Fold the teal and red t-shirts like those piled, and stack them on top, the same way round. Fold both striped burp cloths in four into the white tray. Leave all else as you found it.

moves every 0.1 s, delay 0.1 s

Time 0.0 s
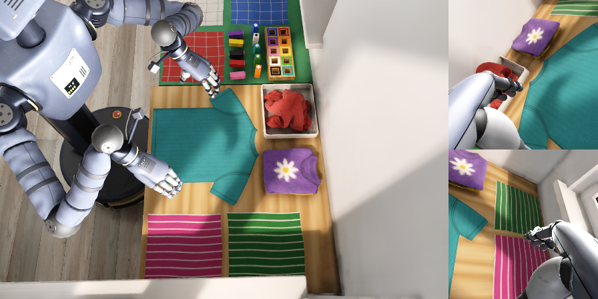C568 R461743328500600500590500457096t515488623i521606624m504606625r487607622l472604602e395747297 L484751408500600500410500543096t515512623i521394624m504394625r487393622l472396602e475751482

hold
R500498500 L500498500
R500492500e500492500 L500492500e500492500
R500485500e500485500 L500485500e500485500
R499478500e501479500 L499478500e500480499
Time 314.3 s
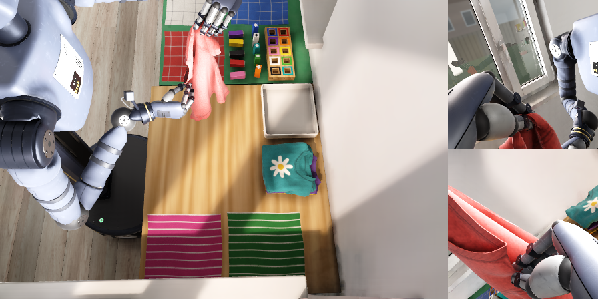C568 R478738400547514587588500453000t514536625i521549625m504548626r487547622l472549610e396755303 L490678407447576464523554581000t513456625i523448626m502448627r487453622l472451609e466701468

Rt504528488i498486493m501492496
Rt506536483i497482491m501490495
hold
hold
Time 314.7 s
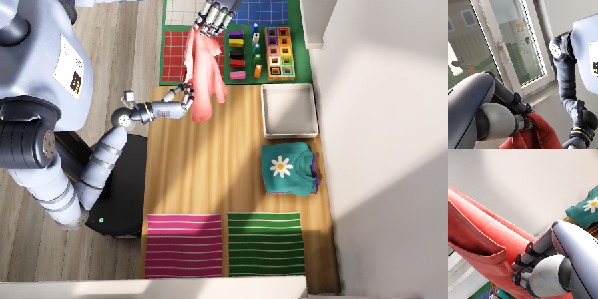C568 R477738400547514587588500453000t514539624i522548625m503547625r487547622l472549610e396755303 L490678407447576464523554581000t513456625i523448626m502448627r487453622l472451609e466701468

hold
hold
Rt506533483
hold
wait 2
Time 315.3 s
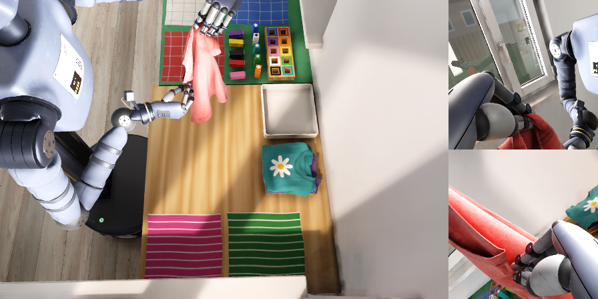C568 R478738400546514587588500453000t513540624i522548625m502547625r487547622l472549610e396755303 L490678407447576464523554581000t513456625i523448626m502448627r487453622l472451609e466701468

hold
hold
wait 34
R499497494
R498494488
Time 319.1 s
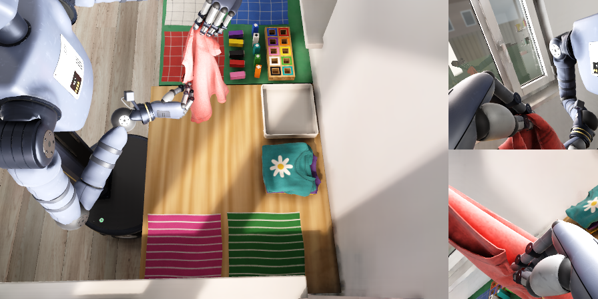C568 R478738400546514587588500453000t513540624i522548625m502547625r487547622l472549610e396755303 L490678407447576464523554581000t513456625i523448626m502448627r487453622l472451609e466701468

R498493485
R498494484
R498493484
R498493485
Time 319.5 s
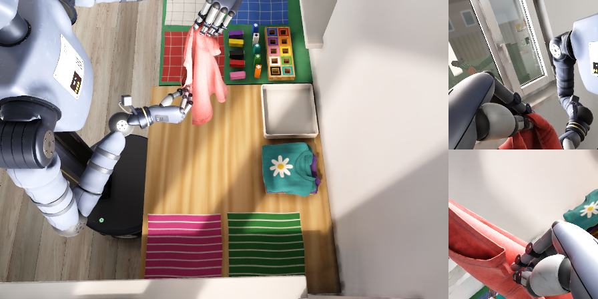C568 R477736394546514587588500453000t513540624i522548625m502547625r487547622l472549610e396753298 L490678407447576463523554581000t513456625i523448626m502448627r487453622l472451609e466701468

R498494485
R498494486
R498496492
hold
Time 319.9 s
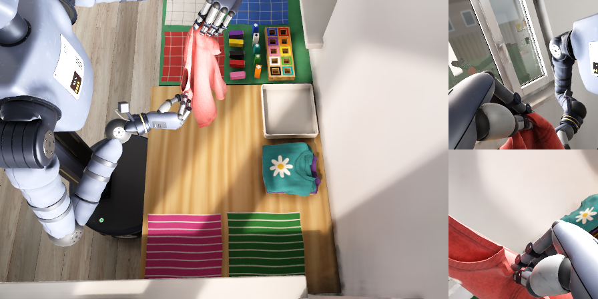C568 R476733388546514587588500453000t513540624i522548625m502547625r487547622l472549610e395750291 L490678407447576463523554581000t513456625i523448626m502448627r487453622l472451609e466701468

R500500500
hold
hold
hold
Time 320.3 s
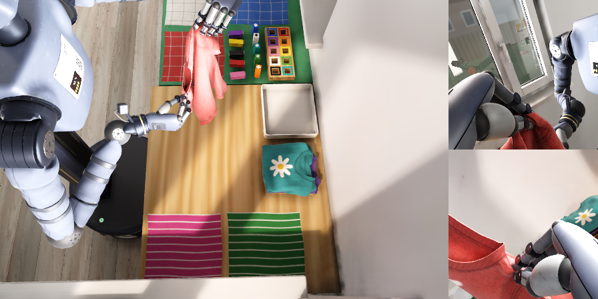C568 R476733387546514587588500453000t513540624i522548625m502547625r487547622l472549610e395750290 L490678407447576463523554581000t513456625i523448626m502448627r487453622l472451609e466701468

hold
hold
hold
hold
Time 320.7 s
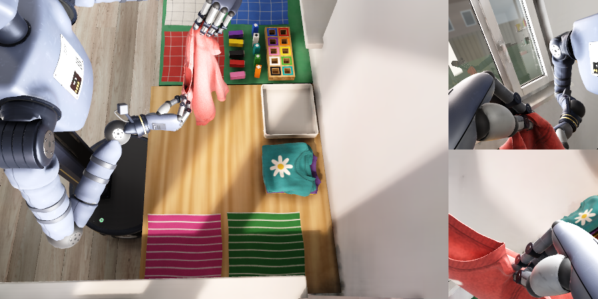C568 R476733387546514587588500453000t513540624i522548625m502547625r487547622l472549610e395750290 L490678407447576464523554581000t513456625i523448626m502448627r487453622l472451609e466701468

hold
hold
hold
hold
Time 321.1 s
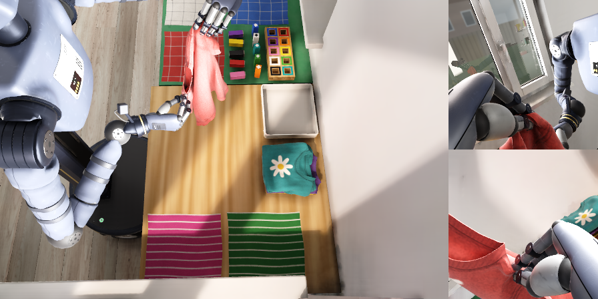C568 R476733387546514587588500453000t513540624i522548625m502547625r487547622l472549610e395750290 L490678407447576464523554581000t513456625i523448626m502448627r487453622l472451609e466701468

hold
hold
hold
hold
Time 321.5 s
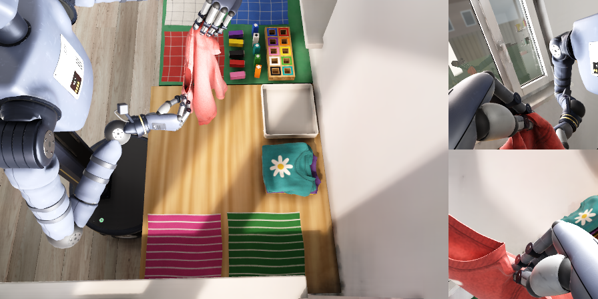C568 R476733387546514587588500453000t513540624i522548625m502547625r487547622l472549610e395750290 L490678407447576464523554581000t513456625i523448626m502448627r487453622l472451609e466701468

hold
hold
hold
hold
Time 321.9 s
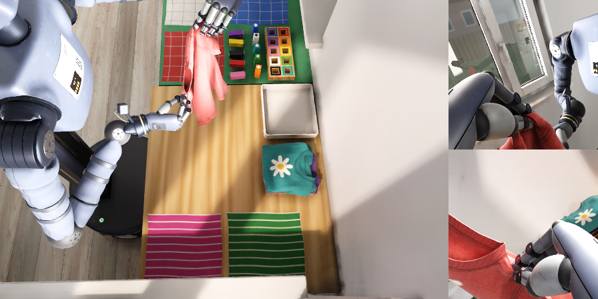C568 R476733387546514587588500453000t513540624i522548625m502547625r487547622l472549610e395750290 L490678407447576464523554581000t513456625i523448626m502448627r487453622l472451609e466701468

hold
hold
hold
hold
hold
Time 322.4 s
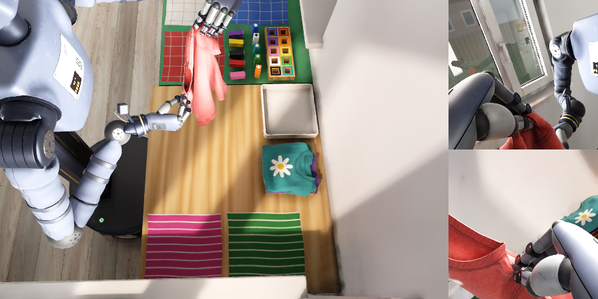C568 R476733387546514587588500453000t513540624i522548625m502547625r487547622l472549610e395750290 L490678407447576464523554581000t513456625i523448626m502448627r487453622l472451609e466701468

hold
hold
hold
hold
R501500498500495496500 L500500501500497500500
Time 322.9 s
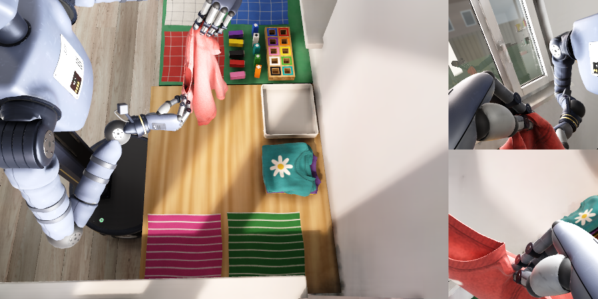C568 R476733387546514587588500453000t513540624i522548625m502547625r487547622l472549610e395750290 L490678407447576464523554581000t513456625i523448626m502448627r487453622l472451609e466701468

R503500497499489492500 L501500501500494500500
R504500496499487491500 L502501501500493499500
R505499495499487491500 L502501502501493500500
R506498495499487491500 L502501502501493500500e495500511
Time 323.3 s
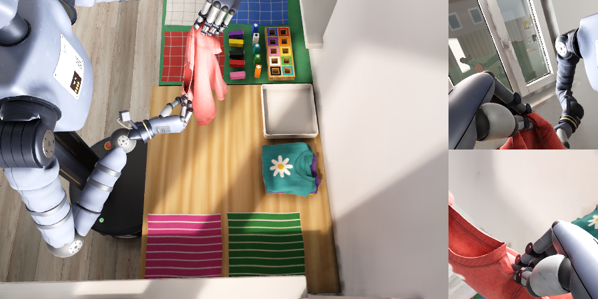C568 R477732387536511593593491464000t513541624i522548625m502547625r487547622l472549610e398746283 L491678407450577460518554582000t513456625i523448626m502448627r487453622l472451609e465702470

R506498495499487490500 L502501502500493500500
R506498495499487490500 L502501503500493500500
R506498495499487491500i496482491 L503502503501493500500
R507497495499487491500 L503502502501493500500
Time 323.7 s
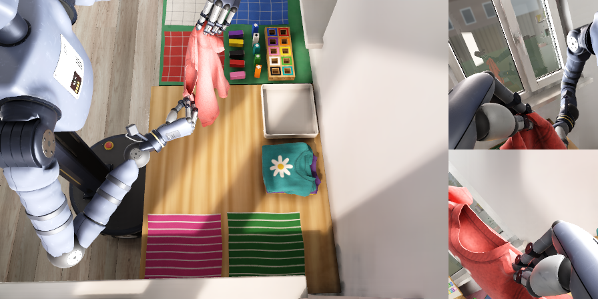C568 R479732385519508598596477483000t513541624i522548625m502547625r487547622l472549610e401742277 L492678408454577456509554584000t514456625i523448626m502448627r487453622l472451609e463703475

R507497495499487492500t506532484 L503502502500493500500
R508497495498487493500 L504503502500493500500
R509496494498488494500 L504503502501493500500
R510495493497488495500e521494494 L504503503501493500500
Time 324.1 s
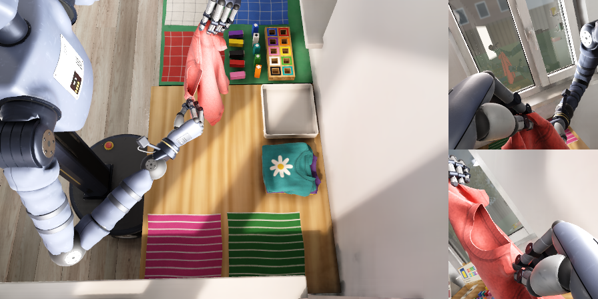C568 R481730383500509600594466503000t512542624i522548625m502548626r487547622l472549610e403743278 L494680409459577452500553585000t514456625i523448626m502448627r487453622l472451609e460704478

R510495493497487496500e525491492 L504503503500493499500
R510494493497487496500 L504503502500493499500
R511493494496488495500 L504503502501493500500
R511492494493490495500 L504503503501491501500
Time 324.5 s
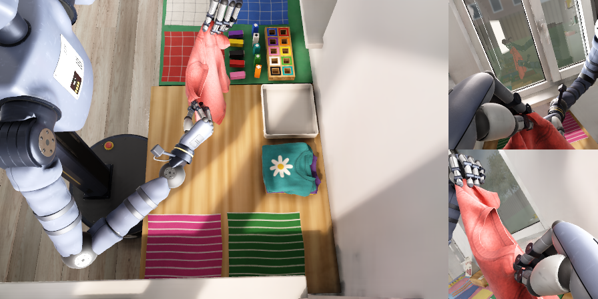C568 R485728380483514598589460522000t512542624i522549625m502548626r487547622l472549610e412741277 L496681410465578448491552585000t514456625i523448626m502448627r487453622l472451609e458705481

R511490493491493496500 L504503503500488501500
R512489492489495496500 L504503503500487501500
R512488493488496496500 L504504503500487501500
R513487493489496496500 L505505504500487501500
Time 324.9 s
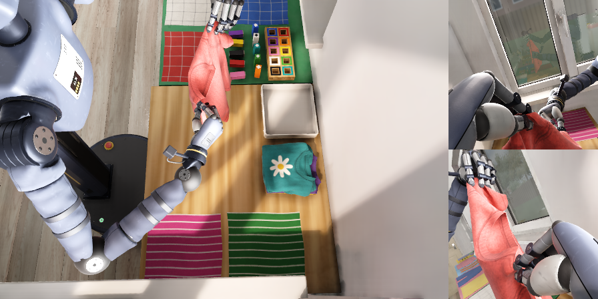C568 R489725377473527592583458537000t512543624i522549625m502548626r487547622l472549610e424733272 L498683411472578444477551583000t514456625i523448626m502448627r487453622l472451609e453707485

R513487492489495496500 L505505504501487502500
R514487492489495496500 L506505503501487502500
R514486493488497495500 L506506503500487501500
R513486493488503495500 L507506503500487501500
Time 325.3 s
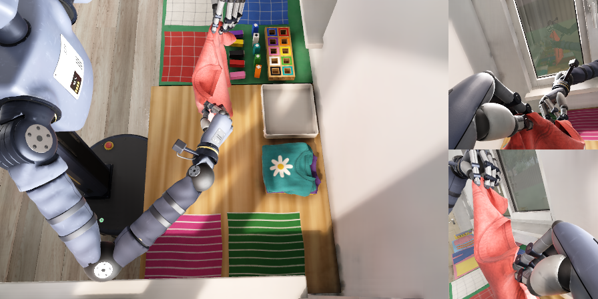C568 R495720373468544584577460550000t512543623i522549625m502548626r487547622l472549610e434723268 L501685412482578440460549577000t514456625i523448626m502448627r487453622l472451609e448709490

R511485493488509494500 L507506504500487501500e487499513
R510485493488512493500 L506506503500487501500e487499512
R510484493487513493500 L506507503501487501500
R511484493487513494500 L508507504501487501500
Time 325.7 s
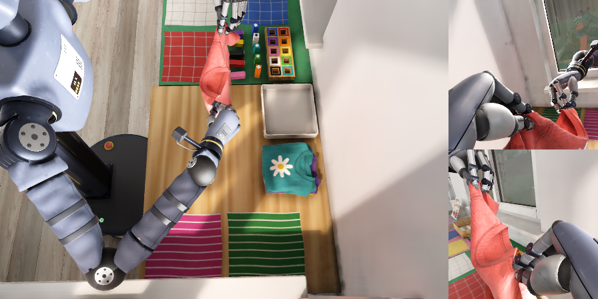C568 R501715370481561577579462549000t512543623i522549625m502548626r487547622l472549610e439711263 L504688414492578438445549568000t514456625i523448626m502448627r487453622l472451609e442709495

R511485494488513494500 L509508504500487502500
R512485494488513493500 L509508504500487502500
R512484494488513493500 L508508504501487501500
R512483494488513493500 L508509504501487501500
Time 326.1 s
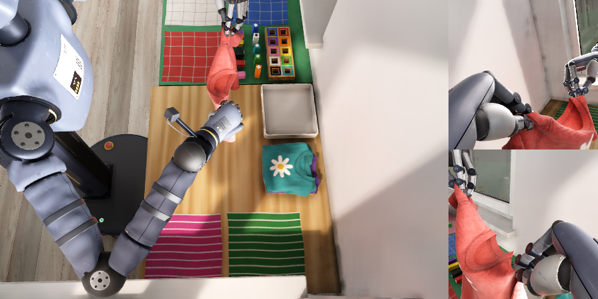C568 R506709367502575566584463540000t512544623i522549625m503546625r487547622l472549610e442701260 L509691415502578438432547556000t514456625i523448626m502448627r487453622l472451609e438709498

R513483494487513493500 L509509504500487501500
R513483494487513493500 L510509503500487501500
R513483495488513493500 L510510504501486501500
R513483495488513494500i496480490 L510510504501486501500
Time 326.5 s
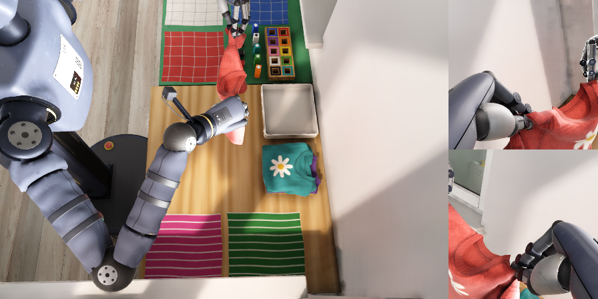C568 R513702364521584549586460531000t513545623i522550626m503546625r487547622l472549610e448698263 L513695417513579440421545542000t514456625i523448626m502448627r487453622l472451609e435709500

R513482495488513494500 L510509504500487501500
R514482495487513493500 L511509504500487502500
R513484496488512494500e520485515 L510509503500488502500
R508490498493507496500 L506506502500492501500
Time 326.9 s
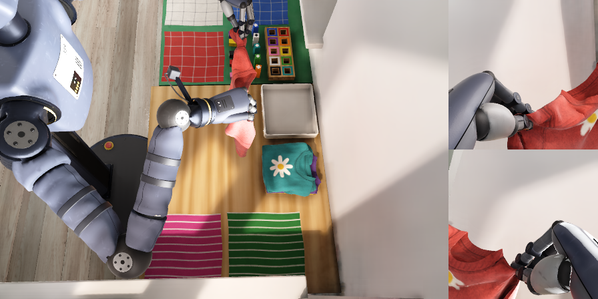C568 R519694361537588528587456521000t513546623i523551626m503546625r487547622l472549610e457694270 L518699419523580444414543526000t514456625i523448626m502448627r487453622l472451609e434710500

R502496499497503498500
hold
R499499499500500500500
R500500500
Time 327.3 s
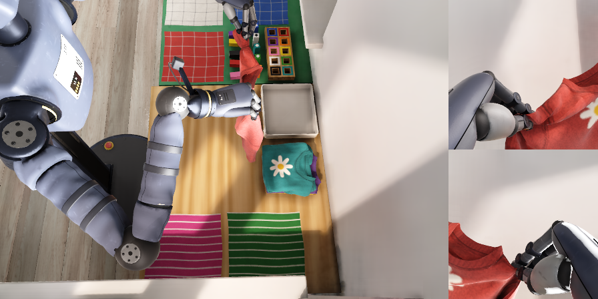C568 R521692360542588519587454518000t513547622i523551626m503546625r487547622l472549610e460691273 L519701420526580445412542520000t514456625i523448626m502448627r487453622l472451609e434711500

L501500500
hold
hold
hold
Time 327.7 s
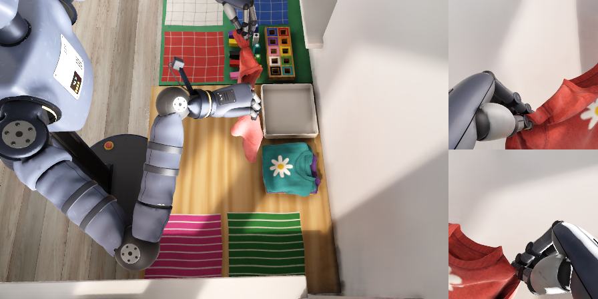C568 R522692360542589519587454518000t513547622i523551626m503546625r487547622l472549610e460691273 L520701420526580445412542520000t514456625i523448626m502448627r487453622l472451609e434711500

hold
hold
hold
hold
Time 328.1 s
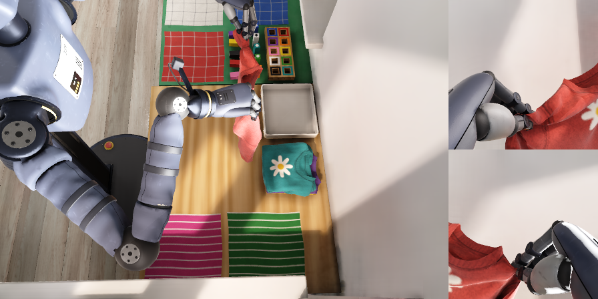C568 R521692360542589520587454518000t513547622i523551626m503546625r487547622l472549610e460691273 L520701420526580445412542520000t514456625i523448626m502448627r487453622l472451609e434711500

hold
hold
hold
hold
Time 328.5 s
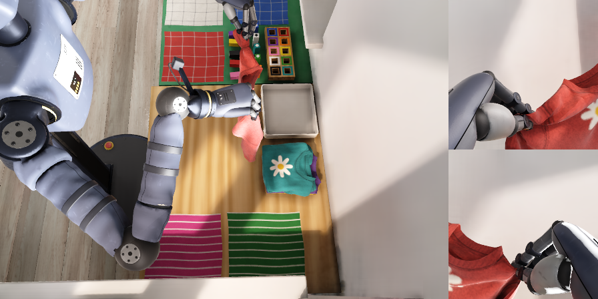C568 R521692360542589520587454518000t513547622i523551626m503546625r487547622l472549610e460691273 L520701420526580445412542520000t514456625i523448626m502448627r487453622l472451609e434711500

hold
hold
hold
hold
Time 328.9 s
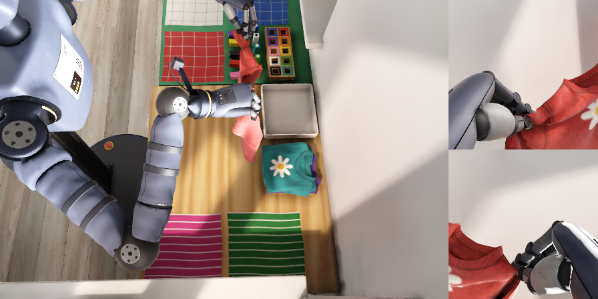C568 R521692360542589520587454518000t513547622i523551626m503546625r487547622l472549610e460691273 L520701420526580445412542520000t514456625i523448626m502448627r487453622l472451609e434711500

hold
hold
hold
hold
hold
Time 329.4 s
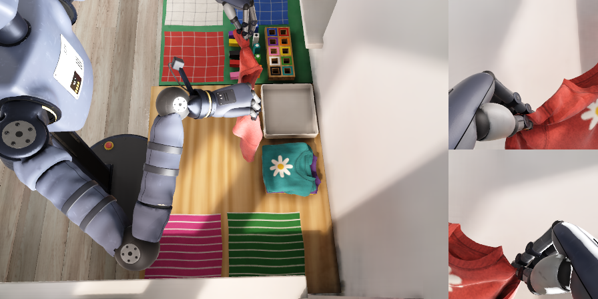C568 R521692360542589520587454518000t513547622i523551626m503546625r487547622l472549610e460691273 L520701420526580445412542520000t514456625i523448626m502448627r487453622l472451609e434711500

hold
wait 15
R511504500 L510504500501500500500
R521509500 L521509501
R524513501 L524512500
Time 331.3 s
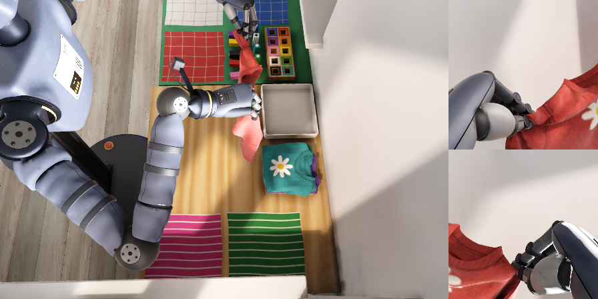C568 R523692360542588520587454518000t513547622i523551626m503546625r487547622l472549610e460692273 L521701420526580446412542520000t514456625i523448626m502448627r487453622l472451609e435712499

R522513501 L522513500
R517513500 L517513500
R512514500 L512513501
R508516500 L508515500499500499500
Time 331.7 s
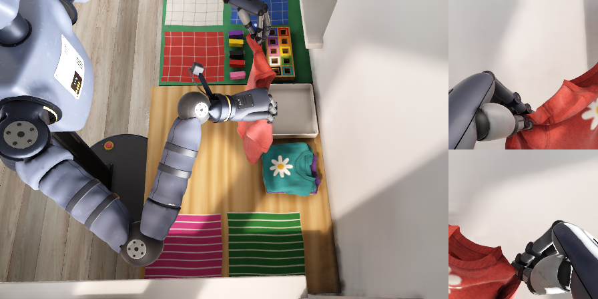C568 R533698360542589519587455518000t513547622i523551626m503546625r487547622l472549610e461694275 L531707420525580446412542521000t514456625i523448626m502448627r487453622l472451609e439714495

R506517500 L506518500499500498500
R505518500 L504519500500500497500
R502518500 L502518501
R497515500 L497515500500499498500
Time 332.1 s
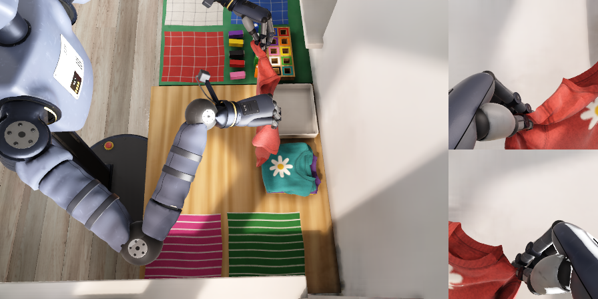C568 R536706360542589520587455519000t513547622i523551626m503546625r487547622l472549610e460698276 L534714420527579445413544521000t514456625i523448626m502448627r487453622l472451609e438717494

R492512500e495504496 L492513500
R485511500500500499500e493504494 L485511500
R480510499e490506491 L481510500500500499500
R478511499500500499500e490506492 L478510499
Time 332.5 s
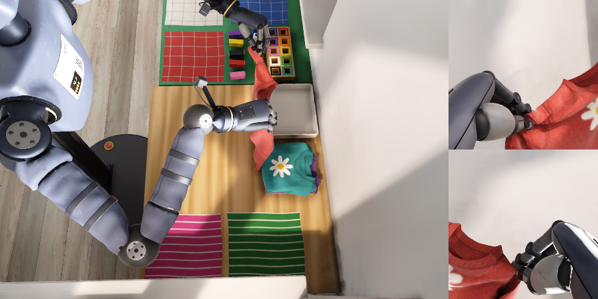C568 R533712360543588520587454518000t513547622i523551626m503546625r487547622l472549610e458701274 L531720420529579446413546520000t514456625i523448626m502448627r487453622l472451609e433720495

R477512499e489508492 L477512499501499499500
R477515499e489508493 L477515499
R476518500 L476518499
R475522500500499500500 L475521500
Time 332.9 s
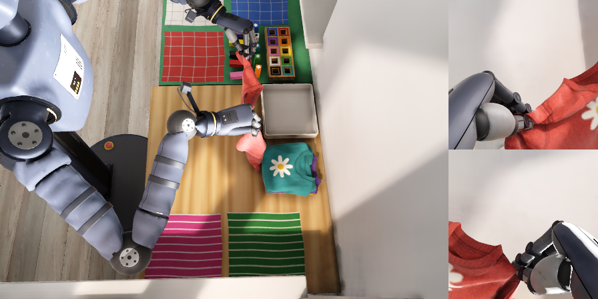C568 R523717360544588520586453518000t513547622i523551626m503546625r487547622l472549610e453704271 L521725420531579447414547520000t514456625i523448626m502448627r487453622l472451609e425722498

R474524499 L474524500
R473526499500499500500 L472526499
R472527499 L472527499501500500500
R471527500500499500500 L472528499
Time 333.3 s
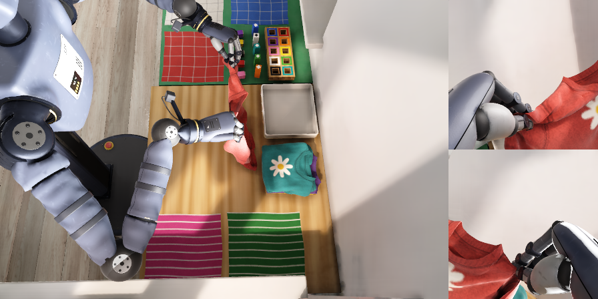C568 R512727359544588520586453519000t513547622i523551626m503546625r487547622l472549610e447710268 L510736419531579447414547520000t514456625i523448626m502448627r487453622l472451609e413725500

R472528500 L472528499
R473528499500499501500 L472527499
R473526499500498500500e482507493 L473526499
R473525500 L474525499501499500500
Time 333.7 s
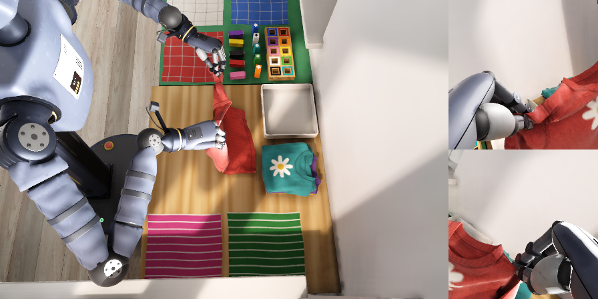C568 R500739359543588521586453520000t513547622i523551626m503546625r487547622l472549610e438716265 L498747419531579447414547520000t514456625i523448626m502448627r487453622l472451609e400728500

R475524499500499501500 L475524499
R476523499 L476523499
R476522499501499501500 L477523500501500501500
R477522500501499501500 L476523500502500501500
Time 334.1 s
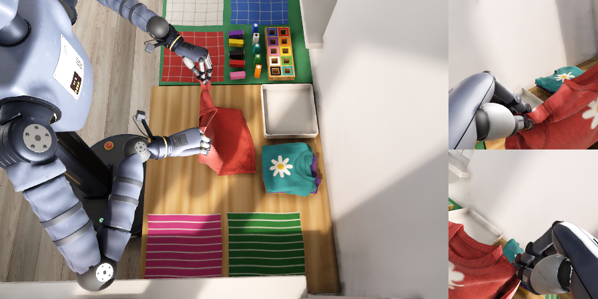C568 R489749359542588522586453522000t513547622i523551626m503546625r487547622l472549610e430719263 L487758418532579448414547519000t514456625i523448626m502448627r487453622l472451609e388730498

R479521499501499501500 L478521499
R487513500 L486513499
R495505500
hold
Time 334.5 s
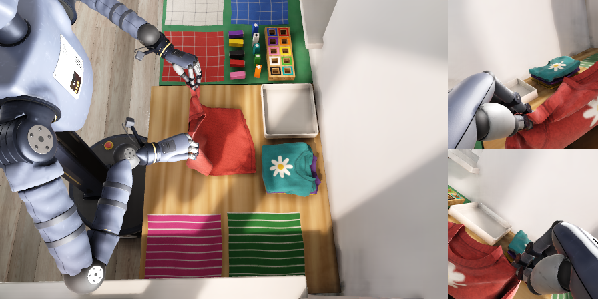C568 R480757358541588524586454523000t513547622i523551626m503546625r487547622l472549610e424722261 L478766418531580449414546520000t514456625i523448626m502448627r487453622l472451609e379731496

hold
hold
hold
hold
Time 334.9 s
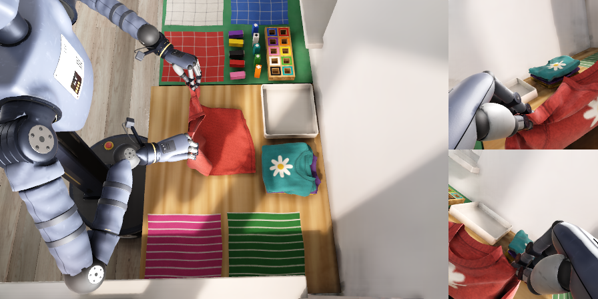C568 R480758358541588524586454523000t513547622i523551626m503546625r487547622l472549610e424722261 L478766418531581449414546520000t514456625i523448626m502448627r487453622l472451609e379731496

hold
hold
hold
hold
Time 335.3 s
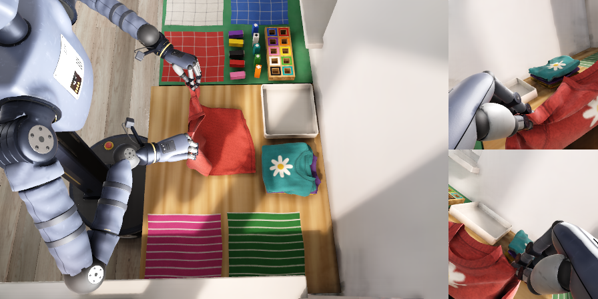C568 R480758358541588524586454523000t513547622i523551626m503546625r487547622l472549610e424722261 L478766418531581449414546520000t514456625i523448626m502448627r487453622l472451609e379731496

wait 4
R487512499500500501500 L488511499501499501500
R473524497500499502500e486502497 L477521497
R467528496500499503500 L473524496501499501500
R469527497500499503500 L475523496502499501500
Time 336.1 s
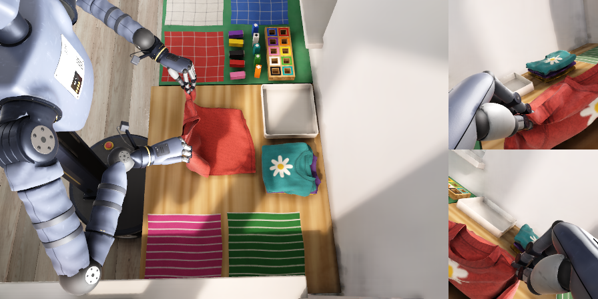C568 R473764358539589524587456523000t513547622i523551626m503546625r487547622l472549610e420722261 L472772417531581450413545520000t514456625i523448626m502448627r487453622l472451609e374732494

R472526498500498503500 L478522497502499502500
R475525498 L480520498502500502500
R476523498500499502500 L481519498502500502500
R476522498500498503500 L482518497502499502500
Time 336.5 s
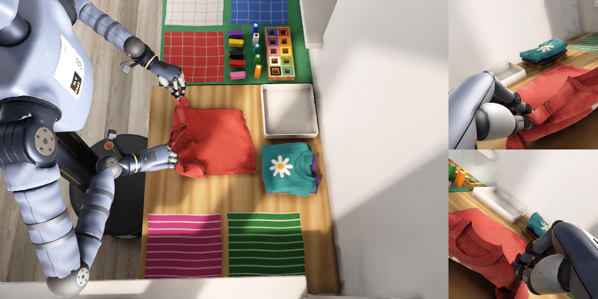C568 R461775356535590524588459525000t513547622i523551626m503546625r487547622l472549610e413724260 L463781416529584453412542521000t514456625i523448626m502448627r487453622l472451609e365732489

R477521497501497503500 L484516497503499501500
R478520497501498503500 L485515497503499501500
R480519497500498503500e494499499 L486515498502499502500
R481518498500497503500e496499499 L487514498502499502500
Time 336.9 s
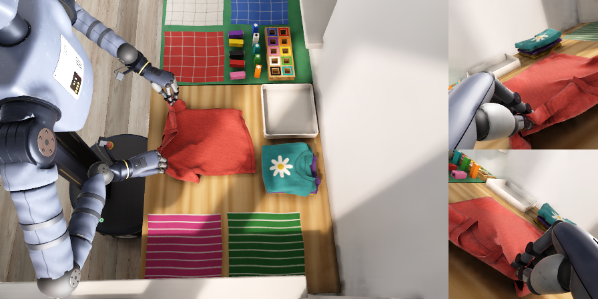C568 R451784355530592526589463528000t513547622i523551626m503546625r487547622l472549610e408724259 L455788415528586457411540521000t514456625i523448626m502448627r487453622l472451609e358733484

R482517499e495501500 L487512498
R482517498500498502500 L488511498501500501500
R483515498500498503500 L489510498501500501500
R484514499500499503500 L490509498501500501500
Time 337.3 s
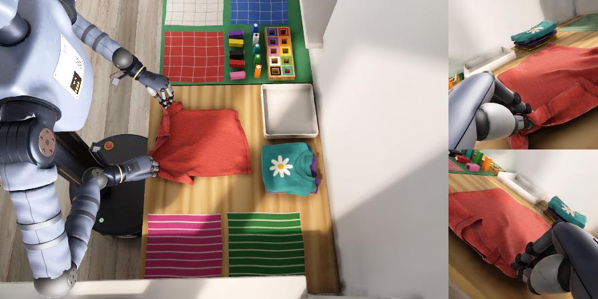C568 R443792354526592527589466531000t513547622i523551626m502546625r487547622l472549610e406725259 L450794414527587458410538521000t514456625i523448626m502448627r487453622l472451609e354733481

R485514500499499502500 L491508499501500502500
R487512500499499502500 L492507499
R492507500 L495505499
R497503500 L498502500
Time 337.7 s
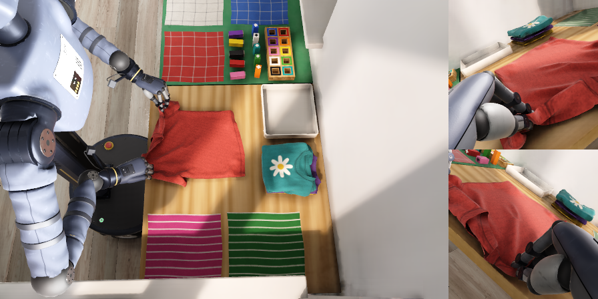C568 R437797354523594527589469532000t513547622i523551626m502546625r487547622l472549610e403726260 L446797414525588459409536521000t514456625i523448626m502448627r487453622l472451609e352732479

hold
hold
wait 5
L500500499500500499500t505467484i496519491m502512494r500498500l500499500
L499499498500499498500t503486494i498503499m502501497r499489501l499494501
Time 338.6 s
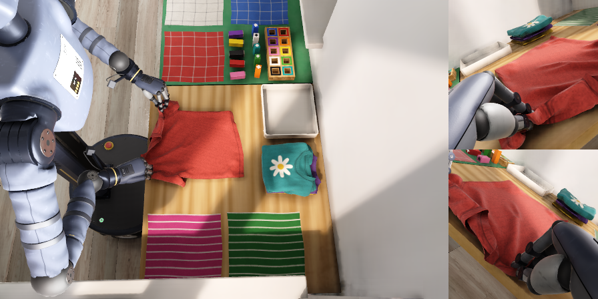C568 R437798354523594527589469532000t513547622i523551626m502546625r487547622l472549610e403726260 L446797414525588459409536521000t514456625i523448626m502448627r487453622l472451609e351732479

L498499497500499498500t502511499i498489500m501487499r499481501l499483501
L498500497501499497500t502517500i499484500m502483499r499479500l499479500
L498500498501500497500t502524500i499483499m501484499r501486499l501484499
L497500498501499497500t500516500i500489499r501493499l501491499
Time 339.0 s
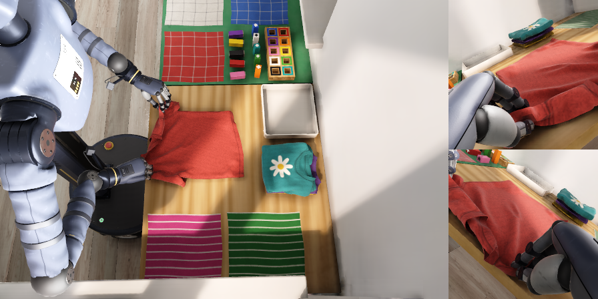C568 R437798354523594527589469532000t513547622i523551626m502546625r487547622l472549610e403726260 L446797413528587460410539521011t515463624i521438627m503437626r486436623l471435610e349732476

L496500497502499497500t500507500i500497499m500497500
L494500496502499496500
L492500497502499496500
L491501497503498496500
